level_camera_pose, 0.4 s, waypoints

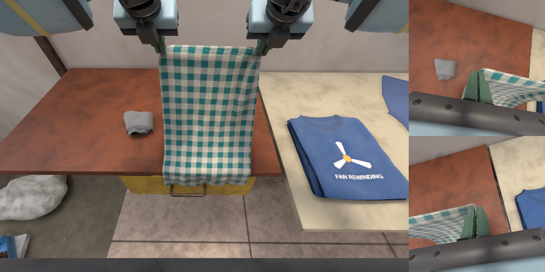R 142 204 449, 0 83 56, 100 0 -1, 4. L -108 199 452, 0 84 55, 100 0 -1, 1. Base. Head 0 50. Camera 1342, 0 77 64, 100 0 0
R535551362500583556600500499004 L473550363500584555600500499001 B500500500 E500500

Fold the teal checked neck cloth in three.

R536540356501583556600500498006 L472539357499584555600501500001 E499501
